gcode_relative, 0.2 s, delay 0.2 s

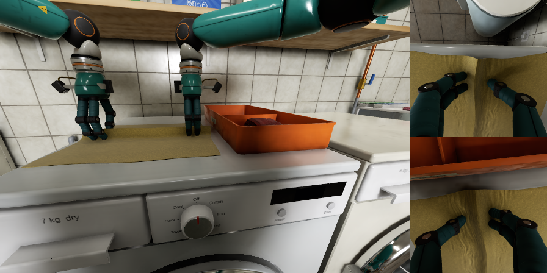R 586 -48 17, -1 0 -100, -100 6 1, 40, tips 0 -31 145, 12 26 146, -12 25 146. L 595 195 17, -1 -1 -100, 100 -4 -1, 35, tips 0 25 146, 12 -28 146, -12 -26 147. Base. Head -10 18. Camera 189 -16 120, 94 -16 -31, -17 -99 0

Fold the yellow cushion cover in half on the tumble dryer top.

T1 G91 G1 X0.0 Y0.0 Z0.0 A0.0 B0.0 C0.0 S34.6
T1 M100 (thumb) 0.0 -2.2 0.0
T1 M100 (index) 0.0 -2.2 0.4
T1 M100 (middle) 0.0 -2.1 0.5
T2 G91 G1 X0.0 Y0.0 Z0.0 A0.0 B0.0 C0.0 S20.3
T2 M100 (thumb) 0.0 -3.1 0.1
T2 M100 (index) 0.0 2.9 0.8
T2 M100 (middle) 0.0 2.3 0.0
